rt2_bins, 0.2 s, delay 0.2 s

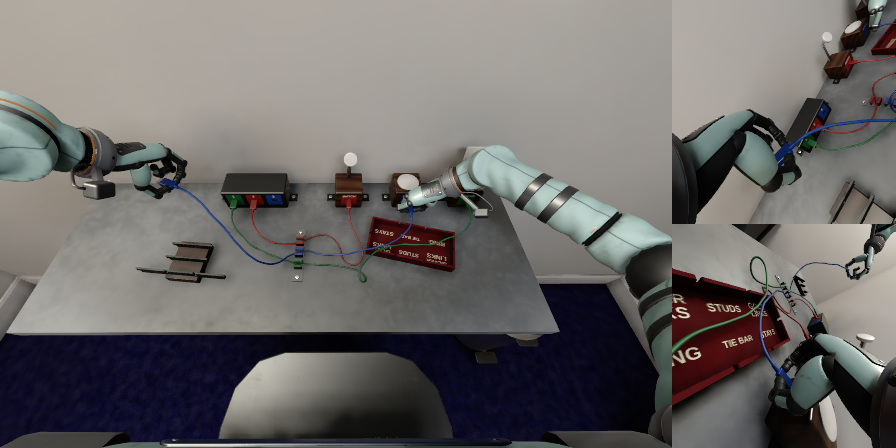R 512 -184 28, 21 11 -97, -10 99 10, 2, tips 15 28 90, 15 48 91, 5 38 52. L 441 292 202, 0 -2 -100, -92 39 -1, 5, tips 16 -26 90, 17 -50 91, 6 -38 53. Base. Head 0 50. Camera 133 0 555, 54 0 -84, 0 -100 0

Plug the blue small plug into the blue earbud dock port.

0 126 139 128 128 128 128 255 128 128 128 128 128 128 128 128 128 126 139 128 128 128 128 255 128 128 128 128 128 128 128 128 128 129 117 128 128 128
